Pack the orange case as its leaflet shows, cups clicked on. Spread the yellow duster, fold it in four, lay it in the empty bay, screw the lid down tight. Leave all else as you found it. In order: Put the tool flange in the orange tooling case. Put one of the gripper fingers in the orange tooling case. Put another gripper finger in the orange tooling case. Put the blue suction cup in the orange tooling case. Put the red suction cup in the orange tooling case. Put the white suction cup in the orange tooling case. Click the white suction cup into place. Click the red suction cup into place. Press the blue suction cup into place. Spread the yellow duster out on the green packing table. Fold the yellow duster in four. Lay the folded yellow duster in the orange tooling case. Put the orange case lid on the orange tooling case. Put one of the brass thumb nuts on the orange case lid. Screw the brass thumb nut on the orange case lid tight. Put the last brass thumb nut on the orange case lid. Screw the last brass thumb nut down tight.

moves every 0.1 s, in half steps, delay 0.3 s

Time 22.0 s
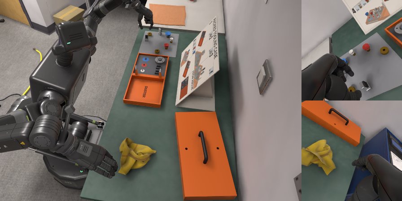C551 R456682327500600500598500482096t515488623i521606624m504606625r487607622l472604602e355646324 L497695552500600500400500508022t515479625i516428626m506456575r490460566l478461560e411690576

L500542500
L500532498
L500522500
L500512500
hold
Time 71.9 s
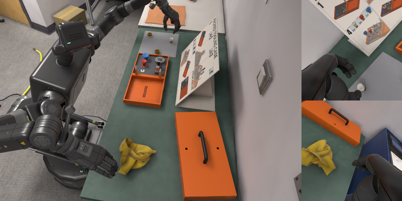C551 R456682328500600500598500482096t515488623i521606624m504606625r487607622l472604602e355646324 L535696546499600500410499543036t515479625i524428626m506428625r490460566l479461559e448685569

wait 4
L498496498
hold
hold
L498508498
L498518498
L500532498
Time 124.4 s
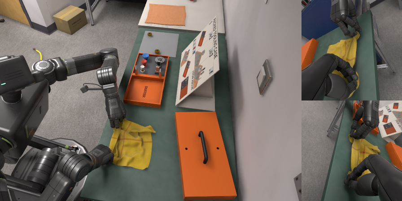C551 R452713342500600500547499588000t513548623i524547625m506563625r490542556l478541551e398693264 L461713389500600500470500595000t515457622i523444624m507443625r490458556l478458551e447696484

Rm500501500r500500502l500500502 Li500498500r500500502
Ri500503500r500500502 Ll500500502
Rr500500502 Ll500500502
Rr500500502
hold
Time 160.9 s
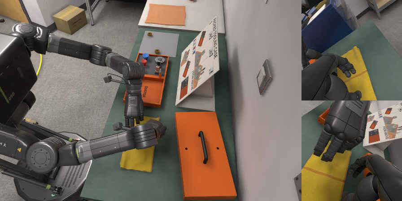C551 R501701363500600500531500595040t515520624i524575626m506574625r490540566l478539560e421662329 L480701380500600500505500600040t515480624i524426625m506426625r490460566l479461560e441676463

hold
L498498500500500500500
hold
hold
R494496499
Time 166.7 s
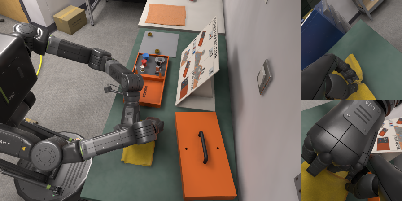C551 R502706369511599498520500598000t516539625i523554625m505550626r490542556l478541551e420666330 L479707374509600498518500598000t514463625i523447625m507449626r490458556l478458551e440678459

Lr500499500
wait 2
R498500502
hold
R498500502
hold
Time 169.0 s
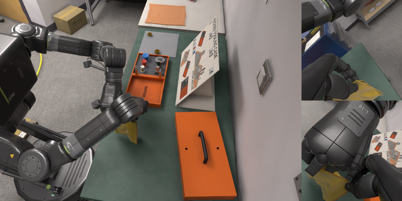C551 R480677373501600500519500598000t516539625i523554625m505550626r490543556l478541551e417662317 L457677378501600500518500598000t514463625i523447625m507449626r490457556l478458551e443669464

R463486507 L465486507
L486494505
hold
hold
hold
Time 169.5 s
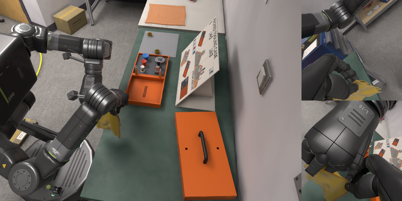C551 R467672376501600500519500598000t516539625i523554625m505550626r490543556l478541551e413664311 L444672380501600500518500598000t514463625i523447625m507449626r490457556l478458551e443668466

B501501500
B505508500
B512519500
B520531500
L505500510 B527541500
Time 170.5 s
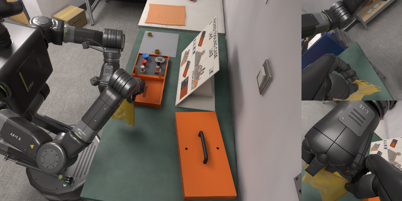C551 R484672393500600500519500598000t516539625i523554625m505550626r490543556l478541551e428664327 L461672398500600500518500598000t514463625i523447625m507449626r490457556l478458551e458668481

B522534500
B515523500
B508511500
hold
hold
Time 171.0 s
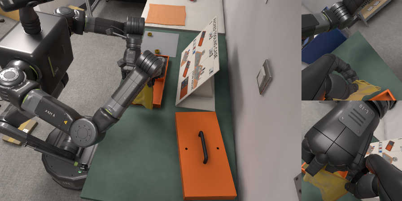C551 R503672414500600500518500598000t516539625i523554625m505550626r490543556l478541551e449664349 L480672419500600499518501598000t514463625i523447625m507449626r490457556l478458551e479668503

hold
hold
hold
hold
hold
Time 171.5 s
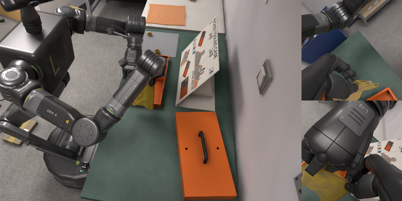C551 R503672413500600500519500598000t516539625i523554625m505550626r490543556l478541551e450664349 L480672418500600500518500598000t514463625i523447625m507449626r490457556l478458551e479668504

R496496500
hold
hold
hold
hold
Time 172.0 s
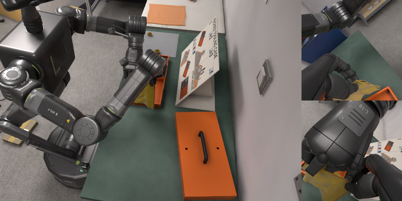C551 R503672414500600500519500598000t516539625i523554625m505550626r490543556l478541551e450664349 L480672418500600500518500598000t514463625i523447625m507449626r490457556l478458551e479668504

hold
hold
hold
hold
hold
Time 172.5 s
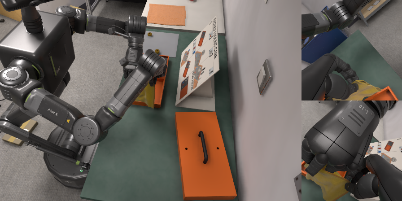C551 R503672414500600500519500598000t516539625i523554625m505550626r490543556l478541551e450664349 L480672418500600500518500598000t514463625i523447625m507449626r490457556l478458551e479668504

hold
hold
hold
hold
hold
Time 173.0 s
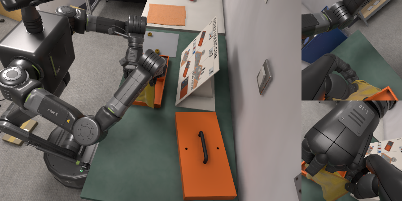C551 R503672414500600500519500598000t516539625i523554625m505550626r490543556l478541551e450664349 L480672418500600500518500598000t514463625i523447625m507449626r490457556l478458551e479668504

hold
hold
R498498504 L498498504
R500498522 L500498522
R504498547 L504500547
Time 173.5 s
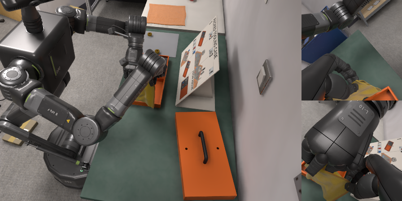C551 R503672414500600500519500598000t516539625i523554625m505550626r490543556l478541551e450664349 L480672418500600500518500598000t514463625i523447625m507449626r490457556l478458551e479668504

R509500579 L509500577
R513500602 L511500601
R514502614 L512502612
R514500614 L512504612
R513504608 L511506605
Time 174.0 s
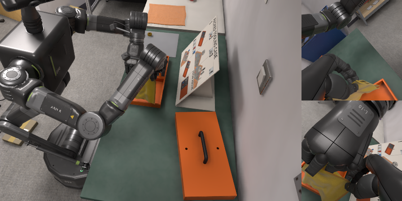C551 R505673427500600500519500598000t516539625i523554625m505550626r490543556l478541551e454663358 L482672432500600500518500598000t514463625i523447625m507449626r490457556l478458551e477670515

R512510595 L510510595
R508528571 L508528573
R506542547 L506544547
R504552526e499520516 L504552528
R503548516e498512502 L501548516
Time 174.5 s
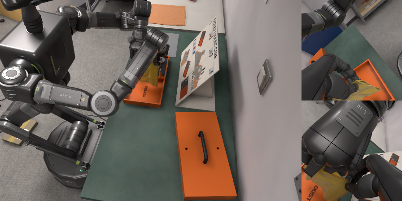C551 R508675452500600500518501598000t516539625i523554625m505550626r490543556l478541551e460661377 L485675457501600499518501598000t514463625i523447625m507449626r490457556l478458551e468673536

R497538494e496506480 L496538496
R493530469e493512463 L490530471
R489522445 L487522445
R486522429 L484522428
R485524422 L485526422
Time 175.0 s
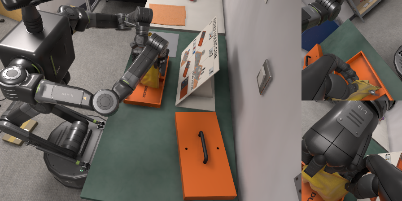C551 R509686455500600500519501598000t516539625i523554625m505550626r490543556l478541551e459664378 L486686460500600500518500598000t514463625i523447625m507449626r490457556l478458551e463678541

R485532424 L484532426
R484542432 L484542432500500500500
R485548436 L483548438
R489552445 L487554445
R490556453 L490556453
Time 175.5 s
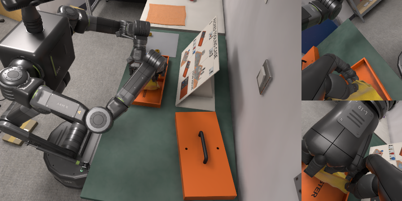C551 R506694439500600500519500598000t516539625i523554625m505550626r490543556l478541551e454670363 L483693443500600500519500598000t514463625i523447625m507449626r490457556l478458551e467683530

R493554467 L491554465
R494548477 L492550477
R495536488 L495538488
R497526492 L497526494
R498514496 L498512498
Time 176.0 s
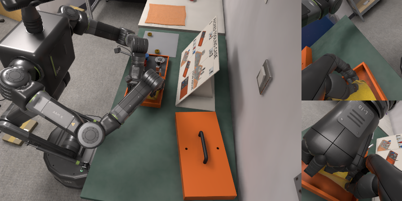C551 R504707427500600500519500598000t516539625i523554625m505550626r490543556l478541551e447679353 L481707431500600500519500598000t514463625i523447625m507449626r490457556l478458551e467690521

Rm500490495 L498506500
hold
hold
hold
Rt500516494i499494498m500492496l500500501 Lt502483493i498507497m499508495r500500501l500500501
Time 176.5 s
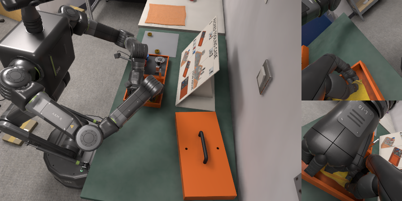C551 R503712426500600500519500598000t517539625i523554625m506550626r490543556l478541551e445682352 L480712430500600500518500598000t514463625i523447625m507449626r490457556l478458551e465693521

Rt499506497i500500499m500500498r500498504l501498502 Lt501492497i500500499m499500498r500501502l501501503
Rt498495499i501507500m500510499r500496506l501498505 Lt501503499i500492500m499491499r500501505l501502506
Rt498490500i501509500m500513499r500498505l501498507 Lt501508500i500490500m499488500r500502505l501502507
Rt498489501i501509501m500513500 Lt501510500i500490500m500489500
Rt499493500i500504500m500506500r500500502 Lt500506500i500495500m500490501r500500502l500501503
Rt500498500i500501500m500501500r500500502l500500502 Lm500490502r500500502
Rr500500502 Lm500490502l500500501
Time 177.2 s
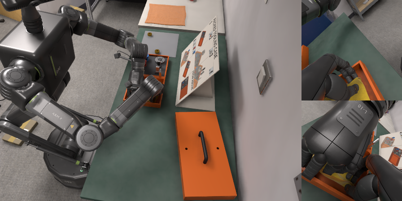C551 R504712426500600500519500598013t515533624i524562625m506561625r490540562l479539557e445682352 L480712430500600500518500598011t515467624i523439625m506443624r490459561l479461557e465693521

Rr500500502 Lm501489503r500500502
R498496500r500500502 Lm501488503r500500502
Lm501488504
L497496494m501487504r500501501
R498496498 Lr500501501
Lm500487504
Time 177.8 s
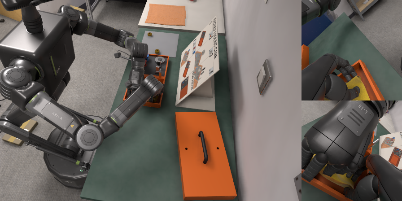C551 R504712426500600500519500598020t515529624i524564625m506564625r490540566l478539560e445682352 L481712431500600500518500598018t515471624i523436625m506439624r490459565l478461560e465693521

R498492498 L497492492m500486504
R496484498 L497484492
R496466498 L497466492
R498444496 L497444494
R496428496500502500500 L498428500500498500500m500497500
R494422495500506500500 L501422508500494500500m500508498
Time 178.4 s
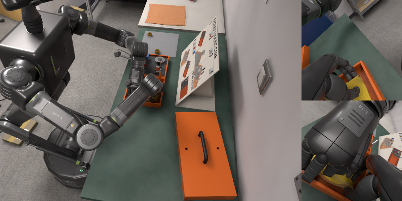C551 R503709426500600500519500598020t515529624i524564625m506564625r490540566l479539560e446680352 L480709430500600500518500598024t515471624i523436625m506429627r490460566l479461560e466691521

R485430485500520500500 L510430523500480500500m500510497
R477440468500540500500 L522440542500460500500m500508498
R466450451500556500500 L529448557500444500500m500504499
R461452444500562500500 L532452565502438500500
R461454444500564500500 L536454567502436500500
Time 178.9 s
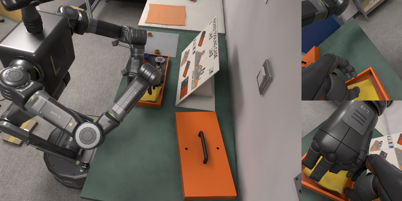C551 R501692422500600500532500595020t515529624i524564625m506564625r490540566l479539560e446674348 L483692434500600500505500600021t515471624i523436625m506434625r490460566l479461560e470684522

R463454445500564502500 L536456567500434500500
R461454444500566502500 L538454568500434500500
R461454444500566500500 L536454569500434500500
R464460451500560500500 L531460561500442500500
R471468459500548500500 L524468548500454500500
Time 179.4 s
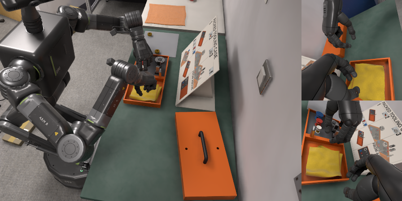C551 R492681408500600500577500564020t515529624i524564625m506564625r490540566l479539560e437669334 L492681451500600500451500587020t515471624i523436625m506436625r490460566l479461560e467677535

R482478474500530502500 L515478529502470500500
L507490513502486500500
R496496498
L498498500
R498498500498500500500
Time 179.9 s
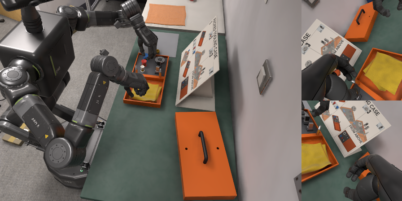C551 R486674400500600500594499534020t515529624i524564625m506564625r490540566l479539560e434665329 L498675461500600500424500565020t515471624i523436625m506436625r490460566l479461560e466672540

hold
hold
R500502518504506498500t500497500i500503500m500503500 L502500520500502500500t500504500i500496500m500496500
R504508541508512495500 L508500545500504500500t500505500i500495500m500495500
R508514569515520491500m500503500 L515500576500508500500
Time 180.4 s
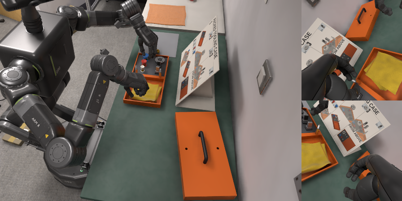C551 R486675400500600500594500534020t515529624i524564625m506564625r490540566l479539560e434665329 L498674461500600500424500565020t515471624i523436625m506436625r490460566l479461560e466672540

R512518587519526488500 L522500594500510500500
R514520596521528486500 L525502607500512500500m500499500
R514522596519530486500 L525502609500512498500
R514530594520530484500 L523500606500512498500
R516538590520530482500 L523500602500512500500
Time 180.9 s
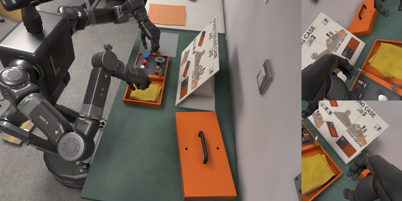C551 R489678417509599512598490516026t515526624i524567625m506567625r490540566l479539560e442670339 L502675479499600500429500570030t515476624i523431625m506431625r490460566l479461560e456671553

R519548586518530481500 L520500592500510500500
R521554584516530479500 L517500576500508500500
R519556584516528479500e509546583 L510498545
R517556578516526479500e505542579 L502498520
R515558562511520485500e498538564
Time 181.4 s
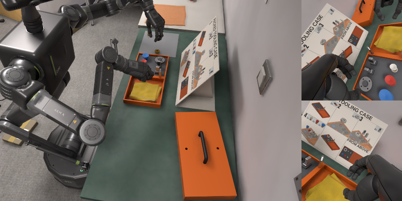C551 R495689440527594522596475488026t515526624i524567625m506567625r490540566l479539560e448682360 L508676504500600500436500577030t515476624i523431625m506431625r490460566l479461560e443667565

R508560543507514491500e490536545
R506550525e488526525
R501536512502502498500e491518511
R500520504
R498506500
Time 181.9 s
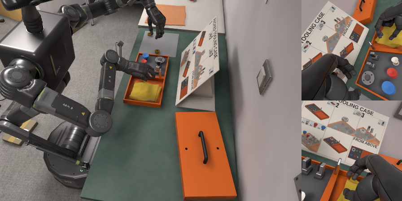C551 R499702454540588524590467471026t515526624i524567625m506567625r490540566l479539560e448690372 L508676507500600500436500577030t515476624i523431625m506431625r490460566l479461560e441666566

hold
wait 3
R498496496 L498496496
hold
hold
R498498498
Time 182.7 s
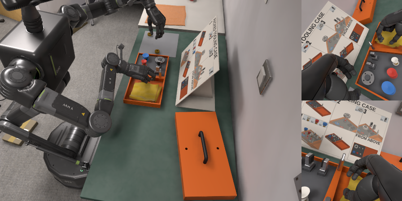C551 R499706455541588525590467471026t515526624i524567625m506567625r490540566l479539560e447692374 L508676507500600500436500577030t515476624i523431625m506431625r490460566l479461560e441666566

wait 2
R498514500
R498530502
R498538502
R498530500
R496520498
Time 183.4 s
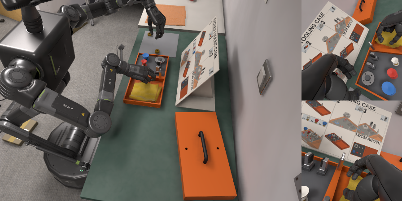C551 R499707455541588525590467471026t515526624i524567625m506567625r490540566l479539560e447692373 L508676506500600500436500577030t515476624i523431625m506431625r490460566l479461560e442666566

hold
R490508501e500500502
R482506502t498496501e500500504
R474504504t497494501
R469502505t497491501
